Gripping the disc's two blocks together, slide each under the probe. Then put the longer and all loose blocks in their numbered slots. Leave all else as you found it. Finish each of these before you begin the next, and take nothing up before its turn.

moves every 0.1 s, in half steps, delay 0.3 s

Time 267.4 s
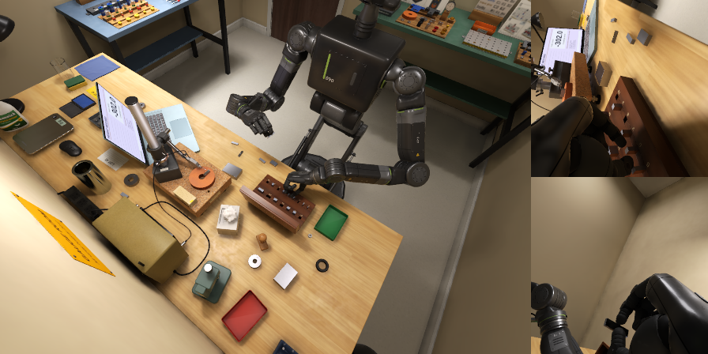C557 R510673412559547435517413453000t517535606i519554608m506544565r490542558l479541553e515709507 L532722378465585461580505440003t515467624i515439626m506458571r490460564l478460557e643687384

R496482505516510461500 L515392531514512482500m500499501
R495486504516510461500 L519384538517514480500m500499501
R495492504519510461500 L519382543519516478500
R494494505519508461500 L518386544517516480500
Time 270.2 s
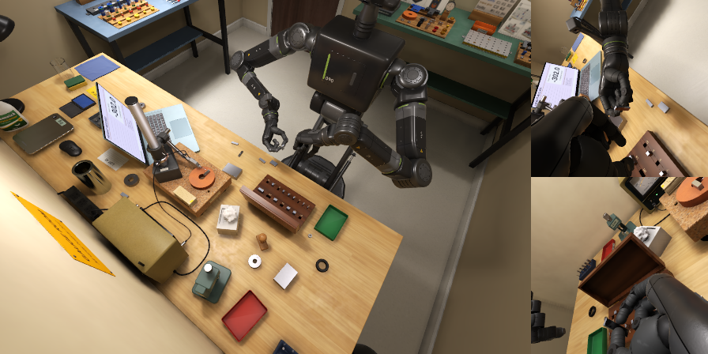C557 R525689408569513428429531437000t517535607i519554607m506544566r490542559l479541554e477678531 L539676394484597485568500426006t515468624i515438626m506456574r490460566l478460559e627666368

R540494463i501496498r500501498
R520496483t501505498
Rt500503498i500498498r500500501
Rm500500502r500499502l500499501
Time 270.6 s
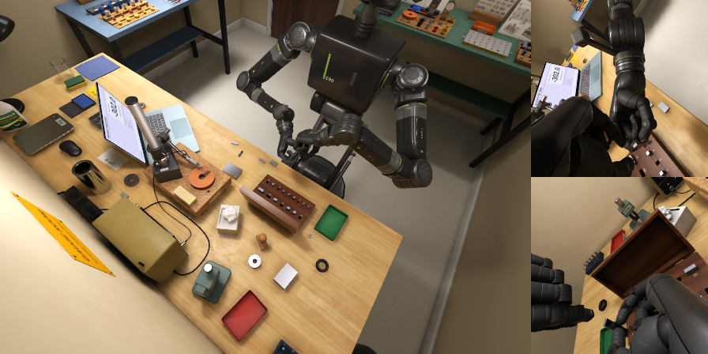C557 R539689395569513428428530437000t517535607i519554608m507545564r490543557l478541552e485691512 L539676393484597485568500426006t515468624i515438626m506456574r490460566l478460559e627665368

Ri500498499l501499502
Rm500500502
R500498500 L501500502501500502500
L503504500504502505500
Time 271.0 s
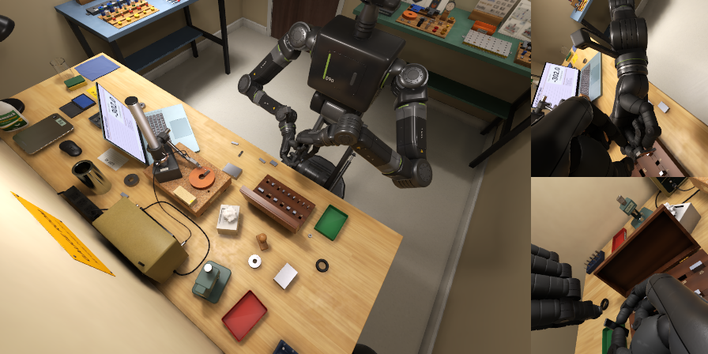C557 R540689393568513428428531437000t517535606i519555607m507544564r490542558l478541552e487693509 L539676393484597485568500426006t515468624i515438626m506456574r490460566l478460559e627665368

L504512499507504510500
L506520498509506516500
L508526497509508516500
L506524498508506514500
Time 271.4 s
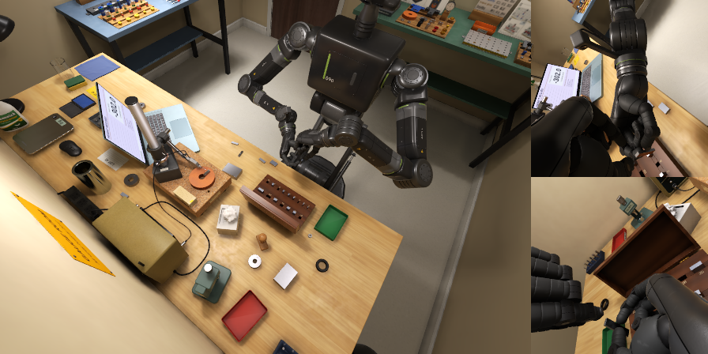C557 R540689393568513428428531437000t517535606i519555608m507544566r490542559l479540553e487693509 L539676394483597486567501426006t515468624i515438626m506456574r490460566l478460559e628666368

L502520499506504508500
L500516503i500502499
L498512501t500496501i500506500
Lt500496500
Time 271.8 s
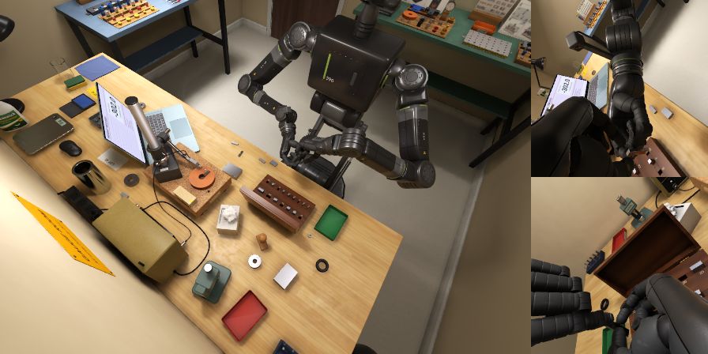C557 R540689393568513428428531437000t517535606i519555608m507544566r490542559l479540553e487693509 L540680393473596493564512424006t515468624i515438626m506456574r490460566l478460559e634671371

Rt501503499i501496498m500500501r500500501 L500502500t500495500i501505500
L501500502t500494500i501507500
L500502503
L500502503i500501500
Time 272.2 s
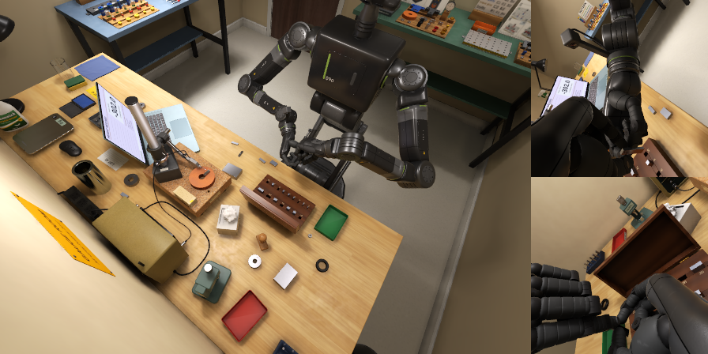C557 R540689393568513428428531437000t517535606i519555608m507544566r490542559l479540553e487693509 L540683393471596494563514423000t515465625i516443626m506456574r490460566l478460559e635673372

Lt501496498i501505498m500500499
Lt501494497i501506497m500500497r500500497l501500498
Lt501493498i501507498
Li501507498m500500497r500500497l501500497
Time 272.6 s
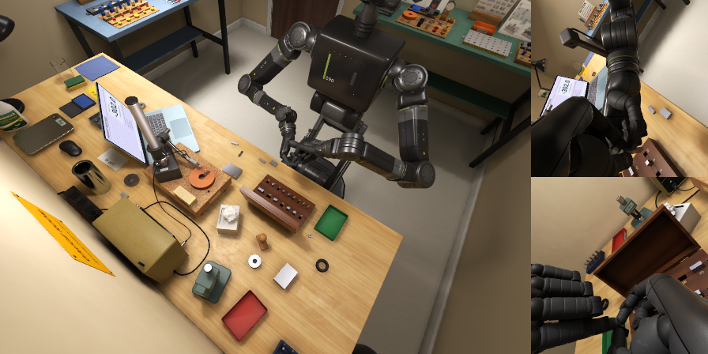C557 R540689393568513428428531437000t517535606i519554608m507544567r490542559l479540554e487693509 L540684393471596494563514423000t515462625i516446626m506456574r490460566l478460559e636673372

Lm500500497r500500497
Rt500502499i500498499 Lm500500497l500500498
Rt500501500i500499500
Rt500499500i500501500 Lm500500497r500499498l500499498
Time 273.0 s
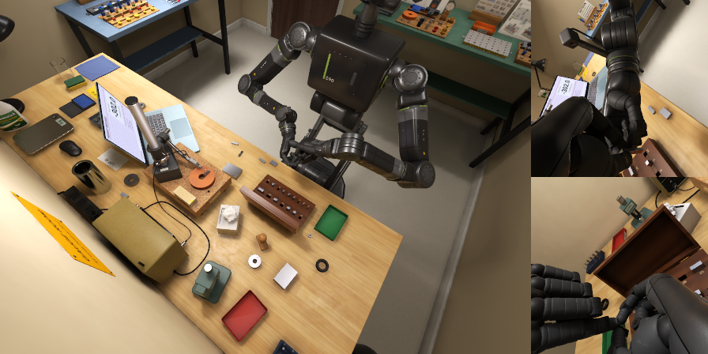C557 R540689393568513428428531437000t517535607i519554608m507544567r490542559l479540554e487693509 L540684393471596494563514423000t515462625i516447626m506456570r490460562l479460556e636673372

R500498500501498502500t500498500i500502500
Rt500497500i500503500
R500498503504498502500t500497500i500503500
R500500503504500502500t500494501i499508500m500500501r500499501l500500501
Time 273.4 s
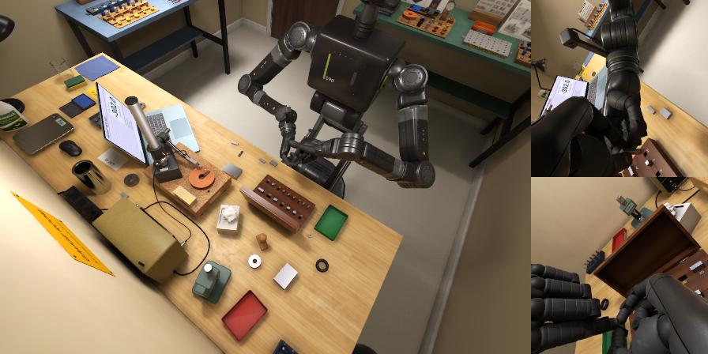C557 R540689393568513428428531437000t517534607i519555608m507544567r490542559l479540554e487693509 L540684393471596494563514423000t515462625i516447626m507456567r490460560l479460554e636673372

R501498502502500503500t501496500i499508500m500499504r500498503l500500503
R501498502502498503500t501499500m500499505r500499505 L500500500
Ri499502500m500500505l500500503 L498510491498498497500
R497498502r500500502 L497522480494496492500
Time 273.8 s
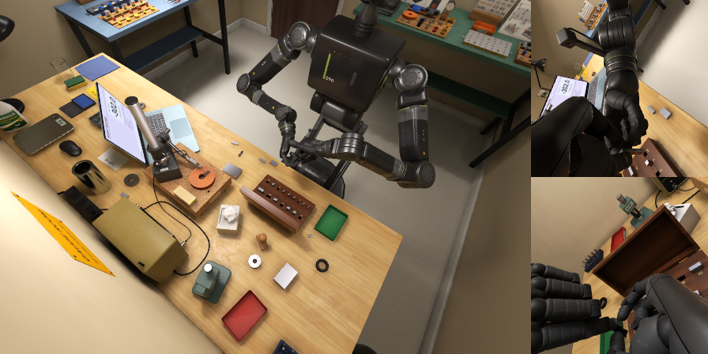C557 R540689393569516429429531437009t517529607i518561608m507544568r490541560l479540554e486692508 L540684393472596494563514423000t515462625i516447626m507456566r490459559l479459554e636673372

R488496514m500500502r500500502 L495544464488490484500
R476494525502500503500l500499501 L495560449485486479500
R466494535509500508500 L493576440481484474500
R462494536516500515500e452448516 L492582442480484473500
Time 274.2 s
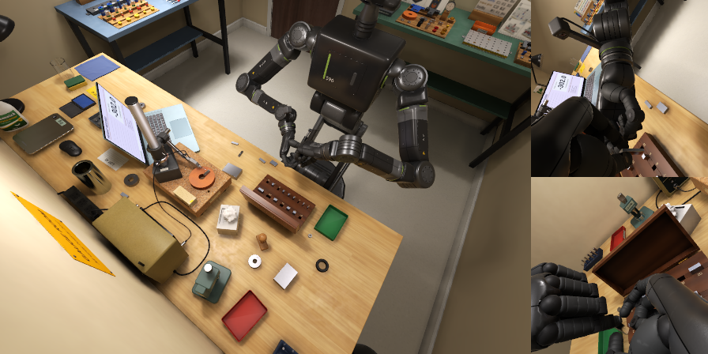C557 R540689393569517430429531437010t518529607i517565608m507544573r490540565l478540558e485691507 L540687390475596491565510424000t515462625i516447626m507456566r490459559l479459554e635673372

R464496532524500522500l501500501 L492584446480484473500
R469498525529498529500 L493582453481484474500
R473500520531498532500 L495570466483488480500
R474502519531498532500 L497552480488490487500
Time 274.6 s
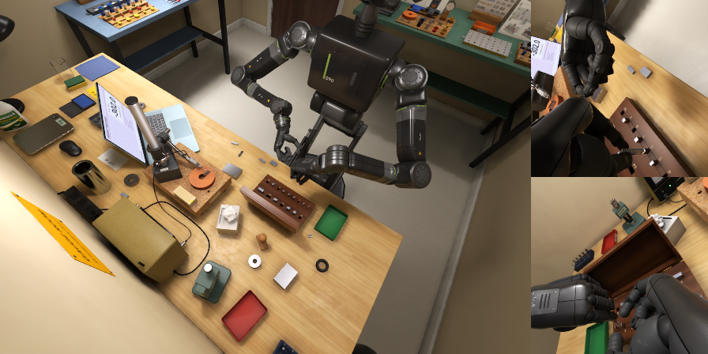C557 R533689400568527432427530439010t518529607i517565608m507543574r490540566l478539559e479685512 L539702379493597478572489432000t515462625i516447626m507456566r490459559l479459554e632673372

R474502519530500530500 L500536490491494492500
R477504519531498532500e480460463 L502526496495496494500
R476506518531498532500e483462458 L501514502496498495500
R475506516531498532500e487466455
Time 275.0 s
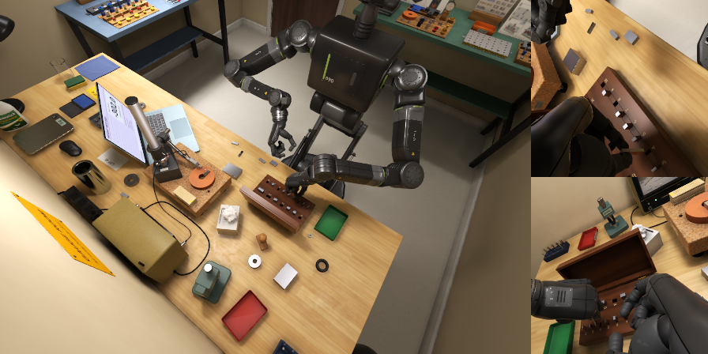C557 R527690404560553440421527445010t518529607i517565608m507543574r490541566l479540559e471675508 L538715372508594468575473439000t515462625i516447626m507456566r490459559l479459554e626675373

R475508516531500532500e489472456
R476508518530498530500
R473510517524490529500
R470514520519480528500
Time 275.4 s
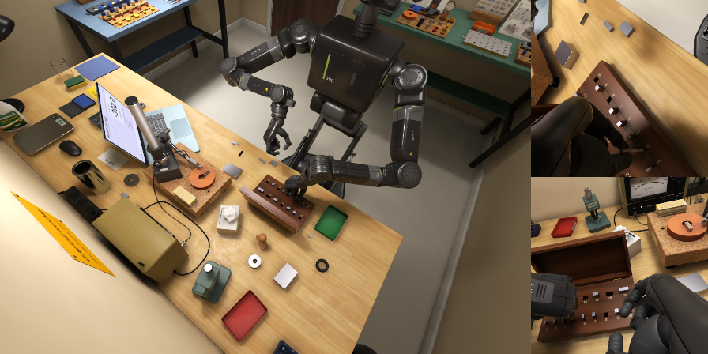C557 R522692408549573452417522449010t518529607i517565608m507543574r490541566l479540559e468668501 L538718372511594467575470441000t515462625i516447626m507456566r490459559l479459554e625675373

R468514521508470521500
R468514521502462516500
R470514520497458512500
R472514519494458512500
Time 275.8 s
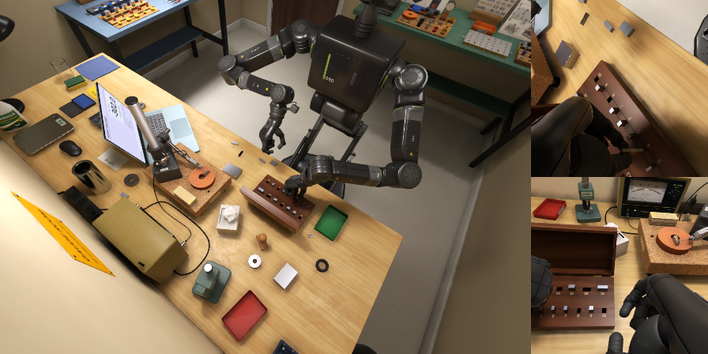C557 R516695412535588469417514446010t518529607i517565608m507543574r490541566l479540559e466663497 L538718372511594466575470441000t515462625i516447626m507456566r490459559l479459554e625675373

R473514517493458510500
R473514517494460509500
R472516519494458509500
R471516519494458509500
